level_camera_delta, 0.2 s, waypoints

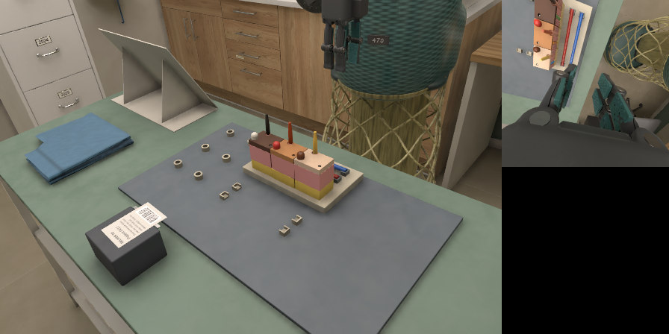R 168 324 837, 1 100 0, 70 0 72, 40. Base. Camera 618, -6 58 81, 100 10 0

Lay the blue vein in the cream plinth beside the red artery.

done
